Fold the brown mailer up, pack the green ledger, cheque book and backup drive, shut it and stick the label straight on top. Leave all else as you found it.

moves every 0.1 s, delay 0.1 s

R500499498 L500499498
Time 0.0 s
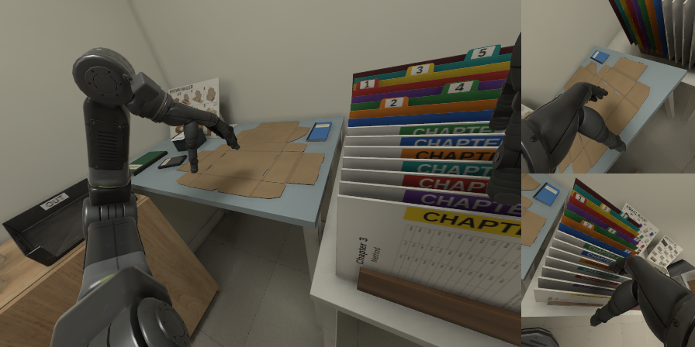C533 R546526281500600500573500569096t515488623i521606624m504606625r487607622l472604602e578496205 L463542341500600500427500431096t515512623i521394624m504394625r487393622l472396602e399555318 E548522

Lt500501499i500498499
Lt500508497i500491496m500495498r500498499
L500498499t499515492i500484491m500490494r500492495l499495497
Lt501520487i500478485m500481487r500485490l499489492
Lt502517486m500481486r500483488l498482484
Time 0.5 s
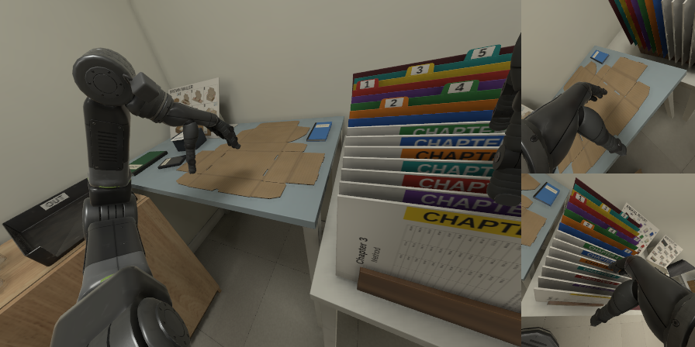C533 R546526281500600500573500569096t515488623i521606624m504606625r487607622l472604602e578496205 L463542341500600500427500431096t515519620i521389622m504389623r487391620l472395602e399555318 E548522

Lt500510491i500490490l499487487
Lt499506494i500495494m500493494r500492494
Lr500494495l499496495
Ll499497496
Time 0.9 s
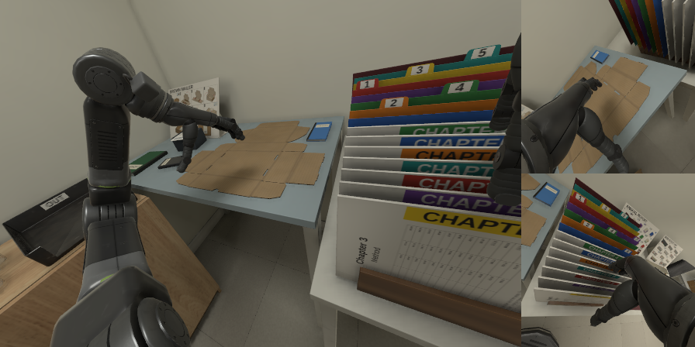C533 R546526281500600500573501569096t515488623i521606624m504606625r487607622l472604602e578496205 L463542341500600500427500431096t515536607i521371608m504371609r487374608l471380589e399555318 E548522

Rt500499499i500502499 Ll499495495
Rt500492497i500509496m500505498r500503499
Rt498485492i500517490m500512493r500509495l499505497
Rt499480487i500522484m500520486r500516490l499511492
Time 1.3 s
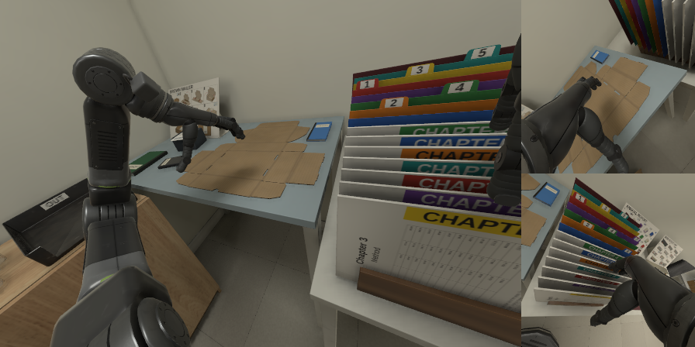C533 R546526281500600500573500569096t515486622i521606624m504607625r487607621l472604602e578496205 L463542341500600500427500431096t515536606i521370607m504369608r487369605l470376585e399555318 E548522

Rt500484487m500515488r500517488l498518484
Rt499490490i500510490m500510491l499514487
Rt501495495i500505495m500506495r500507494
Rt501498498r500506495l499504494
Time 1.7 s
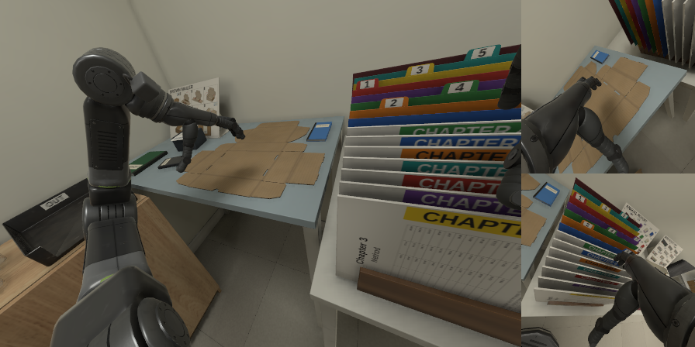C533 R546526281500600500573501569096t514465608i521628609m504626611r487625610l470621589e578496205 L463542341500600500427500431096t515536606i521370607m504369608r487369605l469375583e399555318 E548522

Rt501500500i500498501m500501500r500502498l500501499 Lm500501500
R500498499t500506505i500492506m500493506r500492507l502494507 L500497498t500494506i500506506m500506506r500506505l502504506
R500496499t500512509i500488510m500488510r500487510l502489511 L500496498t500488509i500512510m500512510r500512510l502509510
R500495498t500512509i500489509m500488509r500487509l502489510 L500495499t500488509i500512510m500512510r500512510
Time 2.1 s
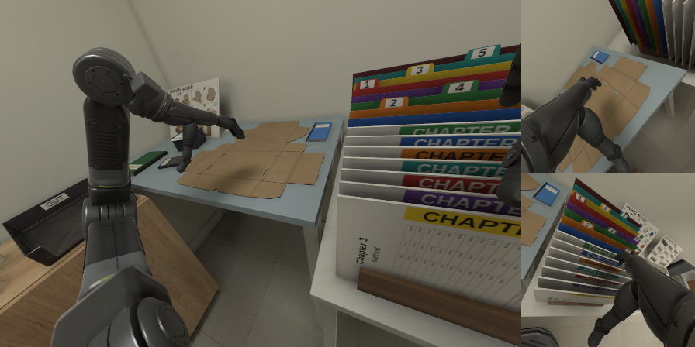C533 R546526281500600500573501569096t515465608i521627609m504628611r487628608l470622587e578496205 L463542341500600500427500431096t515535608i521371608m504371609r487370606l470376584e399554318 E548522

Rt500509506i500488508m500488508r500487508l501489509 Lt500491506i500514509m500513509r500512509l501509508
Rt500505504i500487508m500488508r500488507l500489507 Lt500494503i500513508m500513507r500513508l501510508
Rt500504503i500488507m500488506r500488505l500490506 Lt500496502i500513507m500513506r500513506l500510508
Rt500504502i500488505m500488503r500488502l500491506 Lt500496502i500512505m500512504r500513504l500510507
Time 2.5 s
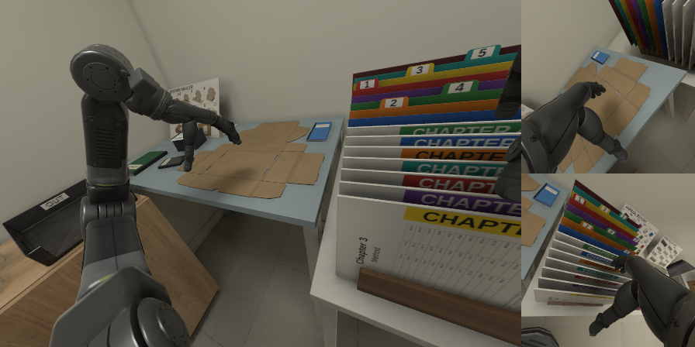C533 R546525281500600500573500569096t515477617i521614619m504614621r487613618l472609599e577496205 L463541341500600500427500431096t515523617i521386619m504385620r487384617l472386595e399554318 E548522

Rt500505502i500487502m500487500r500489500l500495503 Lt500496503i500512503m500510502r500512501l500510506
Rt500508504m500488500r500488500 Lt500493504i500509501m500511500r500511500l501509505
R500498497t500510505i500490500m500488500r500488500l500498501 L500498497t500493504i500510500m500512500r500512500l501505503
Rt500511504i500488500m500488501r500488500 Lt500490504i500510500m500512500r500512500
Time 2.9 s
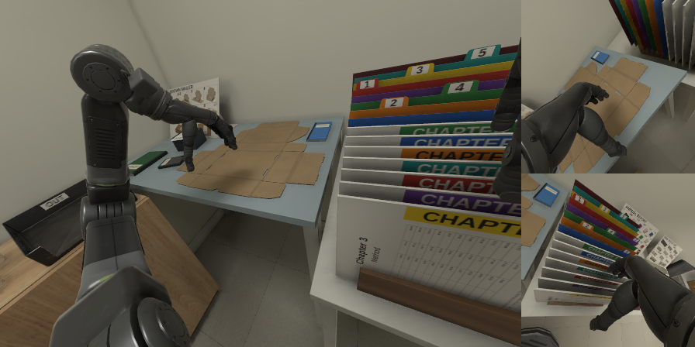C533 R546525281500600500573500569096t515484621i521596625m504596625r487596621l472598605e577496205 L463541341500600500427500431096t515517621i521403626m504401625r487403621l472400605e399554318 E548522

Rt500511502i500488500m500488500r500488500 Lt500489502i500511499m500512500r500512500l500504502
Rt500509501i500489500m500488500r500488500 L500498498t500489501i500511500m500512500r500512500l500509503
Rt500511500i500488500m500488500r500488500l500498501 Lt500490500i500511500m500512500r500512500l500510503
Rt500510500i500488500m500488500r500488500l500493503 Lt500489500i500512500m500512500r500512500l500510502
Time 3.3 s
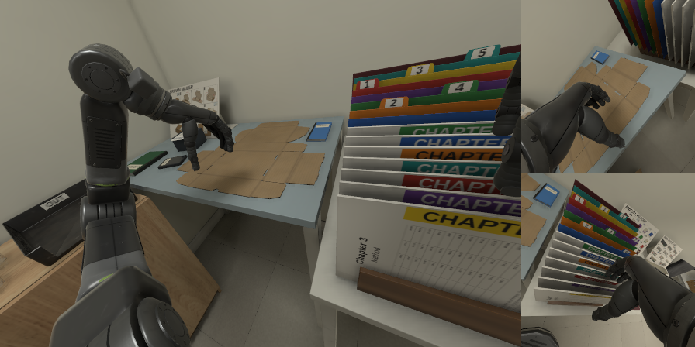C533 R546525281500600500573500569070t515497625i521582625m504581625r487580622l472597606e577496204 L463541341500600500427500431072t515504625i521416625m504417625r487417621l472406607e399553318 E548522

Rt500510500i500488500m500488500r500488500l501488503 L500497498t500488500i500511500m500505500r500505500l500511500
R499495498t500510500i500487500m500487500r500489500l501484502e499498502 L499494498t500488500i500505500m500505500r500504500l500512500e499497499
R498489497t500510500i500494500m500494500r500495500l500486501e499494502 L498489498t500488500i500503500m500503500r500502500l500511500e497492498
R498484497501500499500t500510500i500494500m500495500r500496500l500488500e498489501 L498484497501500499500t500488500l500505500e495486496
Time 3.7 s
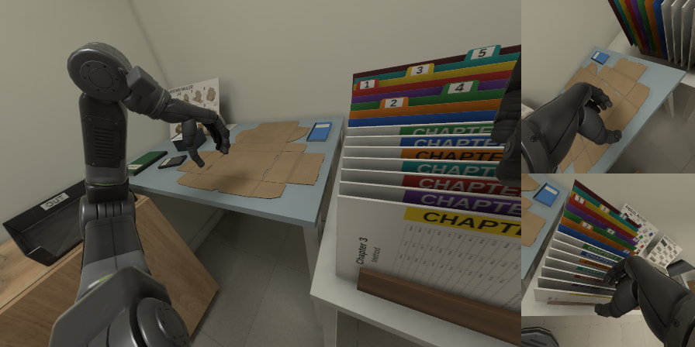C533 R546524281500600500573501569042t515509625i521567626m504566626r487566622l473584609e577496205 L463540341500600500427500431047t515490624i521429625m504427625r487427622l473421609e399553318 E548522

R498480497t500511500l500488500e497485500 L499480497t500498500i500502500m500501500l500503500e494480494
R499478497t500513500i500497500l500489500e496482499 L500479498t501489498i500507498m500504499e493475494
R500474498t500514500l500495500e495480499 L500474498t500497500i501500500m500501500e492470493
R500472499t501508498i500496499m500498499l500495500e494478498 L500472498t500493499i500502500m500502500e492468492
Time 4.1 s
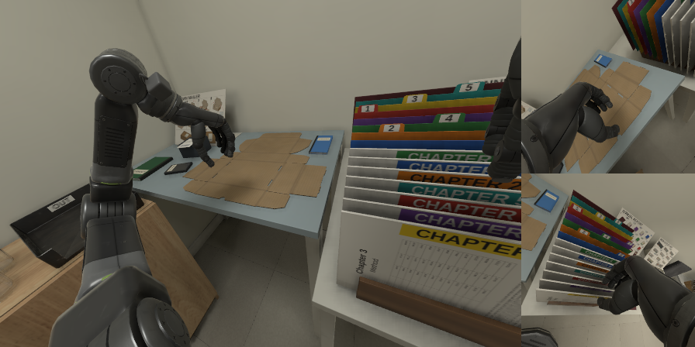C531 R550526284501600500573499568024t515523625i521562626m504561626r487562622l472569609e581499208 L468542345501600500427501432035t515481624i521432625m504430625r488429621l472427609e402554321 E548522

R500474499t502515495i500491497m500495498e493478498 L500473499t501485497i500505499m500503499e492469492
R500478498t500502500i500501500m500500499e494479497 L500477499t502477493i499511497m500506498e493473493
R500481499m500502501e496481498 L500480499t499503501i500496500m500498500e493476494
R500478499m500503501e495479498 L501478499i500492502e493473493
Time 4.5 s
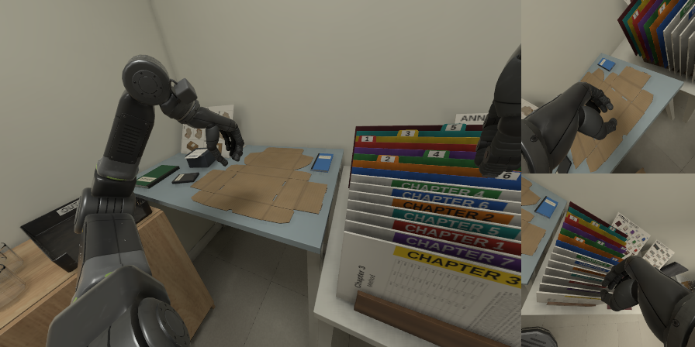C529 R557528289500600500574500568005t516537622i521556624m504558624r487562622l472564609e584502212 L474543351501600500426501432013t516464621i521438624m504434624r488429621l472427609e405552324 E548522

R500477499e494478497 L500476498e492471493
R501477498e495479497 L500477498m500498501e493473493
R501478498e495480498 L500477498e493473494
R501479499e495480498 L501479499e494474494
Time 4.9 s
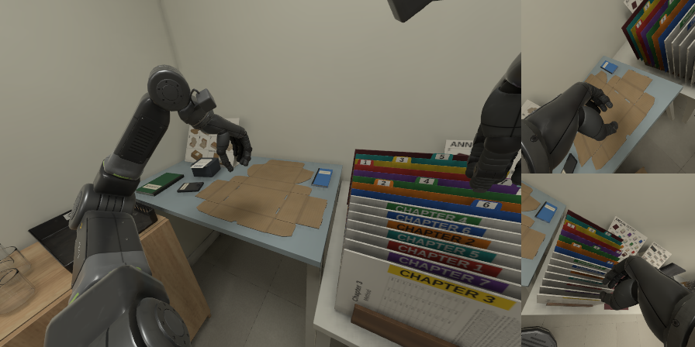C527 R562530294500600500574499567014t515532625i521561625m504561625r487562622l472564609e587505215 L480546355501600500426501433030t515475624i521430625m504430625r488429621l472427609e408552326 E548522

R501480500e495480498 L501479499e494474494
R501481499e496481499 L501480500e494475495
R501479499e496480499 L501479500e494473494
R501477499e495478499 L501477499e494470494
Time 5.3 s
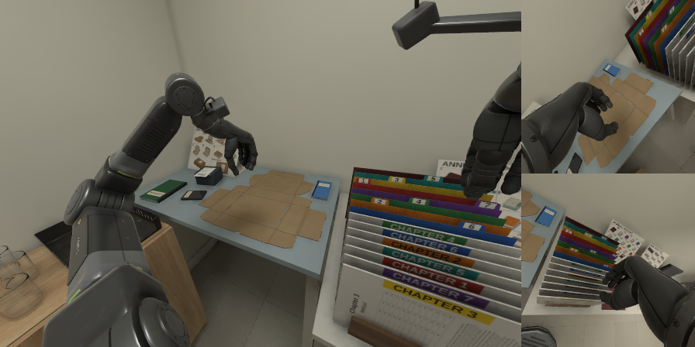C526 R567532298500600500574500567014t515532625i521561625m504561625r487562622l472564609e590507217 L485548359501600500426501433031t515476624i521430626m504430625r488429621l472427609e410550327 E548522

R501477499e495478499 L501476499e495470494
R501478499e496479499 L501477499e496471495
R501479500e496479500 L501478500e496472495
R501479500e496479500 L501478500e496473495
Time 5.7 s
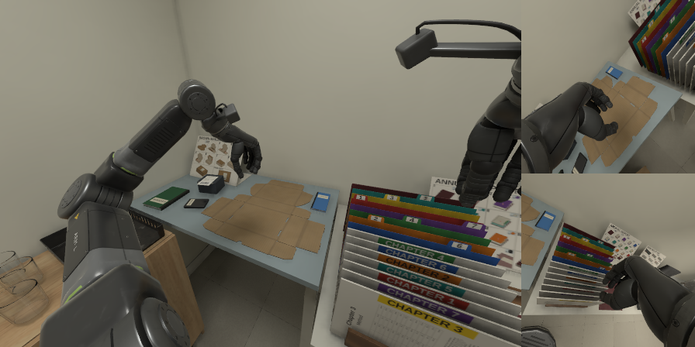C524 R571533301500600500574499567014t515532625i521561625m504561625r487562622l472564609e592509220 L489549363501600500426501433031t515476624i521430626m504430625r488429621l472427609e411547328 E548522

R502478499e496480500 L502478499500500500500e497472496
R502479499e497481500 L502478499e497473496
R502480499500500501500e498481501 L501480499e497476497
R501479500e497480501 L501478500e497474497
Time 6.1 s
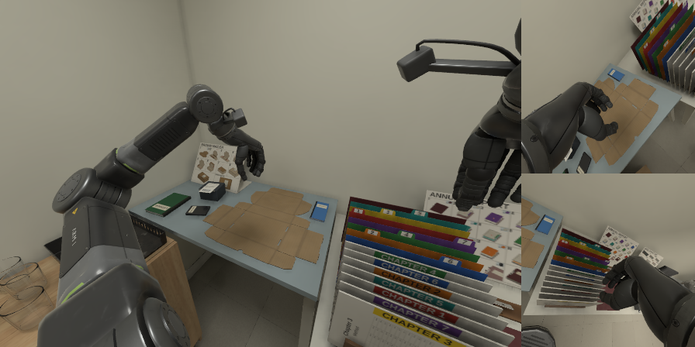C523 R574534304500600500574499567014t515532625i521561625m504561625r487562622l472564609e594510221 L492550366501600500426500433031t515476624i521430626m504430625r488429621l472427609e412545328 E548522

R501479500e497480501 L501478500e498474497
R501481499e498481501 L501480499e498475497
R501482499e499482501 L501482499500500501500e498479498
R501484499e500483502 L502484499e499482500
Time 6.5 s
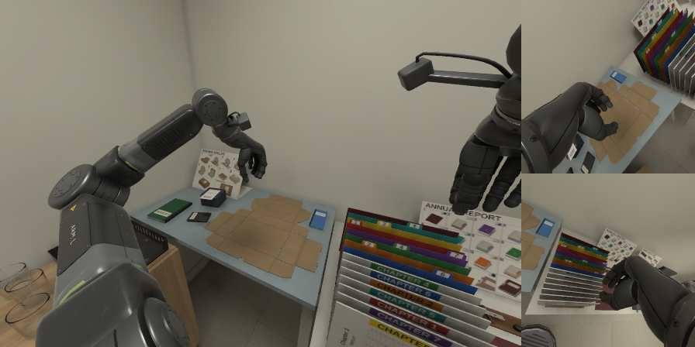C523 R575535306500600500574500567014t515532625i521561625m504561625r487562622l472564609e595510223 L494551367501600500426500433031t515476624i521430626m504430625r488429621l472427609e413542328 E548522

R501488499e501487502 L502488499e499487500
R502493499e501493502 L501493499e498493500
Le499497499
hold
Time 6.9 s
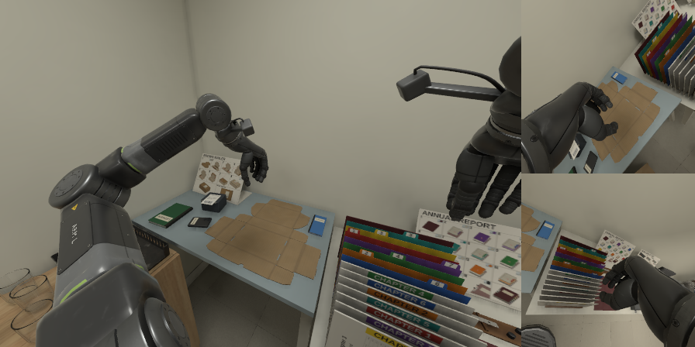C522 R576537307500600500574500567014t515532625i521561625m504561625r487562622l472564609e596513224 L495553368500600500426500433031t515476624i521430626m504430625r488429621l472427609e413543329 E548522

hold
hold
R500499499
L501498499 B500501501
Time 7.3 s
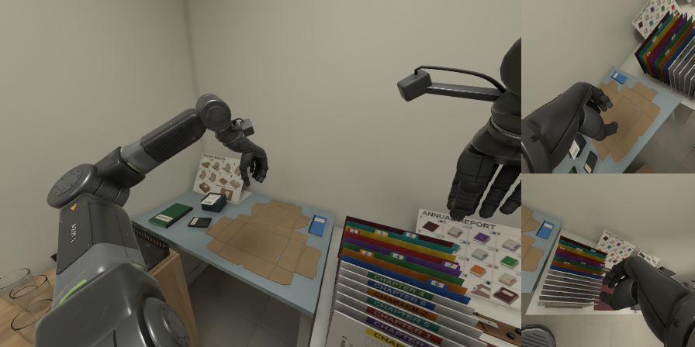C522 R577537307500600500574500567014t515532625i521561625m504561625r487562622l472564609e597513224 L495553368500600500426500433031t515476624i521430626m504430625r488429621l472427609e413543329 E548522

B499505503
B498512506
B498520510
B497526515
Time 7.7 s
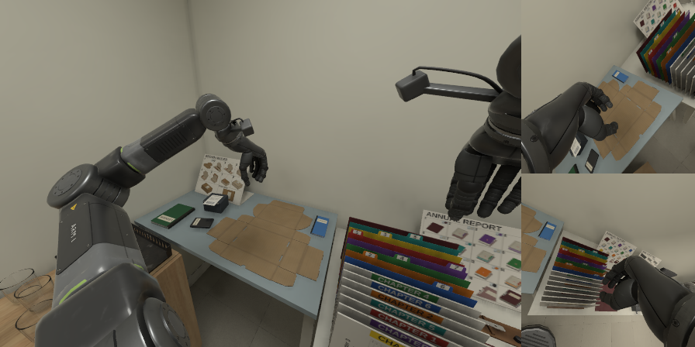C522 R576538307499600500574500567014t515532625i521561625m504561625r487562622l472564609e596513224 L495553369499600500426500433031t515476624i521430626m504430625r488429621l472427609e413543329 E548522

B496533518
B495539521
B494544524
B493548527
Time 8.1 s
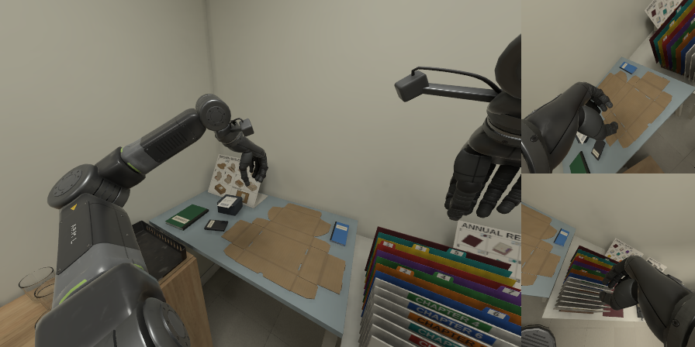C522 R576538307500600500574500567014t515532625i521561625m504561625r487562622l472564609e597513222 L495553368500600500426500433031t515476624i521430626m504430625r488429621l472427609e415543328 E548522

B492552528
B492554530
B492556531
B492557532
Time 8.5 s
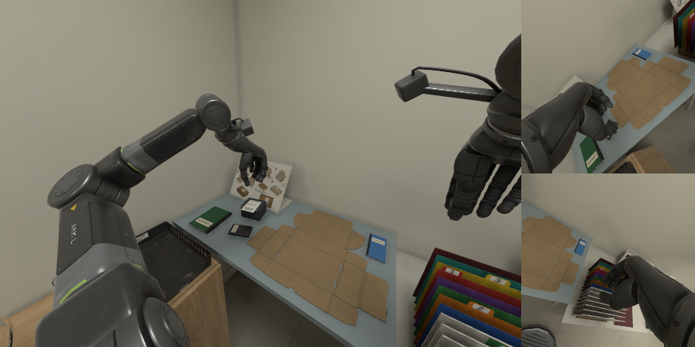C522 R576538307500600500574500567014t515532625i521561625m504561625r487562622l472564609e598513221 L495553368500600500426500433031t515476624i521430626m504430625r488429621l472427609e416543328 E548522

B491558531
B492556531
B492554530
B493551529
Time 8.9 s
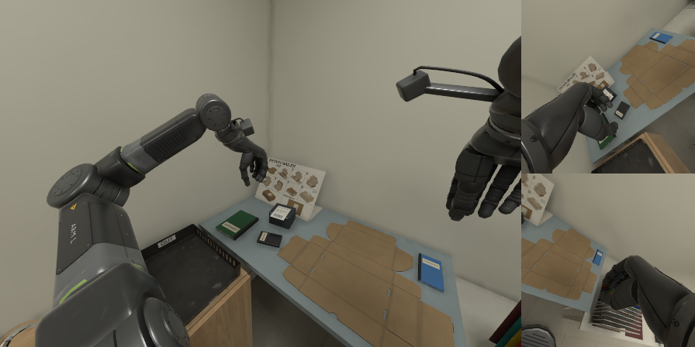C522 R577537307500600500574500567014t515532625i521561625m504561625r487562622l472564609e597513223 L495554368500600500426500433031t515476624i521430626m504430625r488429621l472427609e413543328 E548522

B493547526
B494544524
R502499497 B495539521
B496532517
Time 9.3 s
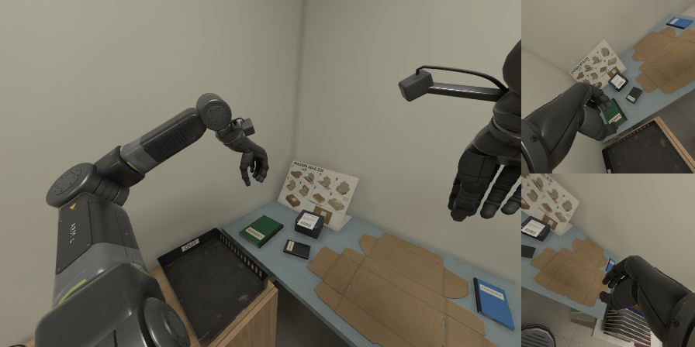C522 R577537306500600500574500567014t515532625i521561625m504561625r487562622l472564609e599513221 L495553368500600500426500433031t515476624i521430626m504430625r488429621l472427609e416542327 E548522

B496526514
B497519511
B499512507
hold
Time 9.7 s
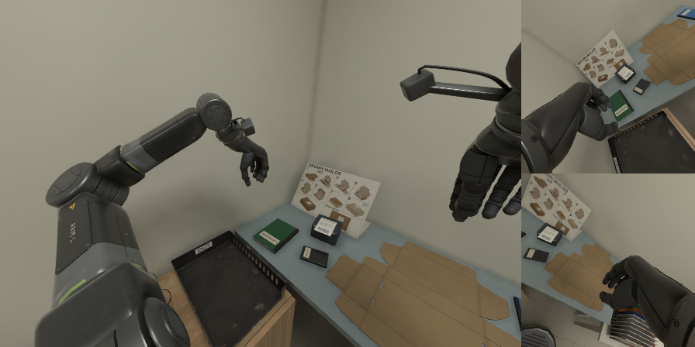C522 R577537306500600500574500567014t515532625i521561625m504561625r487562622l472564609e598513222 L496553367500600500426500433031t515476624i521430626m504430625r488429621l472427609e415542327 E548522

hold
hold
hold
hold
